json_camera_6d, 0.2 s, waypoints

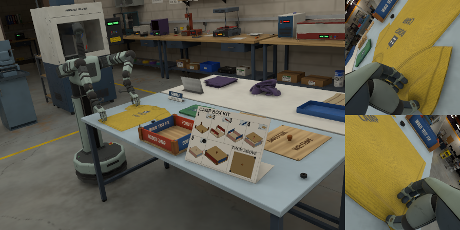R -533 32 2412, 11 93 34, 65 19 -74, 35, tips 13 15 105, 18 63 105, 4 63 105, -10 62 102. L -322 -88 2678, 10 94 34, -65 -20 74, 36, tips 13 -14 105, 17 -62 105, 3 -62 105, -10 -62 102. Base. Camera 1613, -10 -93 -34
{"right": {"position": [-0.533, 0.032, 2.412], "rotation": [0.754, -0.300, 0.584, 0.648, 0.193, -0.737], "gripper": 0.035, "thumb": [0.013, 0.015, 0.105], "index": [0.018, 0.063, 0.105], "middle": [0.004, 0.063, 0.105], "ring": [-0.010, 0.062, 0.102]}, "left": {"position": [-0.322, -0.088, 2.678], "rotation": [-0.754, 0.294, -0.587, -0.649, -0.195, 0.735], "gripper": 0.036, "thumb": [0.013, -0.014, 0.105], "index": [0.017, -0.062, 0.105], "middle": [0.003, -0.062, 0.105], "ring": [-0.010, -0.062, 0.102]}, "base": [0.000, 0.000, 0.000]}

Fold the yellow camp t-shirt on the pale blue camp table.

{"right": {"position": [-0.531, 0.035, 2.411], "rotation": [0.751, -0.298, 0.589, 0.652, 0.198, -0.732], "gripper": 0.028, "thumb": [0.013, 0.019, 0.105], "index": [0.018, 0.058, 0.105], "middle": [0.004, 0.059, 0.105], "ring": [-0.010, 0.057, 0.102]}, "left": {"position": [-0.321, -0.085, 2.678], "rotation": [-0.755, 0.296, -0.585, -0.649, -0.202, 0.734], "gripper": 0.027, "thumb": [0.013, -0.019, 0.105], "index": [0.017, -0.057, 0.105], "middle": [0.003, -0.058, 0.105], "ring": [-0.010, -0.057, 0.102]}, "base": [0.000, 0.001, -0.001]}
